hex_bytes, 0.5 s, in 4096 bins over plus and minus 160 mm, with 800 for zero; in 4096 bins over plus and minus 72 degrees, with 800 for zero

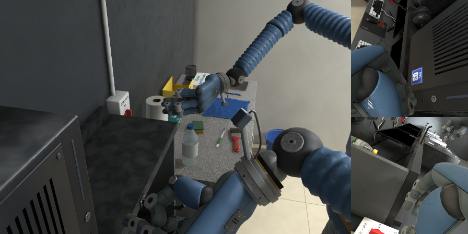R -29 596 1155, -99 15 6, -7 -5 -100, 40, tips 26 42 198, 42 108 200, 11 108 199, -18 65 106. L -76 463 427, -84 35 43, 22 -51 84, 0, tips 37 -70 129, 32 -77 198, 10 -70 120, -18 -64 106. Camera 970, 0 49 87, 100 0 0

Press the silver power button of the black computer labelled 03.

8087FD80B800800800BD38008008008008008008008008008008008009487D7A0A800800800FFF800800800800800800800800800800800800
